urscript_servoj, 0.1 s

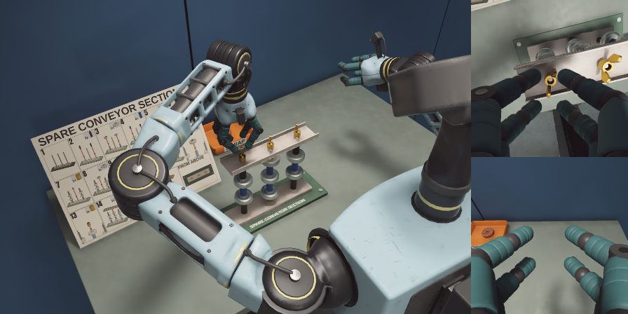R joints 26 33 -3 125 28 -80 108, 584 -278 291, 90 7 -44, 8 -100 -1, 30, tips 19 -23 131, 19 23 131, -19 24 131, -19 -23 131. L joints 105 34 -86 92 -77 95 -39, 492 101 273, 5 -9 -99, -16 -98 8, 15, tips 19 15 131, 19 -16 131, -19 -16 131, -19 16 131. Torso joints 725. Base. Camera -211 439 941, 67 -31 -68, -45 -89 -4
servoj([0.4451, 0.5836, -0.0473, 2.1776, 0.4857, -1.3893, 1.8889]) # right
rq_move(187) # right
set_thumb([0.019, -0.023, 0.131]) # right
set_index([0.019, 0.023, 0.131]) # right
set_middle([-0.019, 0.024, 0.131]) # right
set_ring([-0.019, -0.023, 0.131]) # right
servoj([1.8348, 0.5903, -1.5094, 1.6103, -1.3458, 1.6634, -0.6763]) # left
rq_move(221) # left
set_thumb([0.019, 0.015, 0.131]) # left
set_index([0.019, -0.016, 0.131]) # left
set_middle([-0.019, -0.016, 0.131]) # left
set_ring([-0.019, 0.016, 0.131]) # left
set_torso([0.725])
set_base([0.000, 0.000, 0.0000])

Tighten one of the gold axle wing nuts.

rq_move(188) # right
set_index([0.019, 0.022, 0.131]) # right
set_middle([-0.019, 0.023, 0.131]) # right
servoj([1.8407, 0.6813, -1.5006, 1.7121, -1.3922, 1.5682, -0.3704]) # left
rq_move(220) # left
set_thumb([0.019, 0.016, 0.131]) # left
set_middle([-0.019, -0.017, 0.131]) # left
set_ring([-0.019, 0.016, 0.132]) # left
set_base([0.000, 0.000, -0.0005])
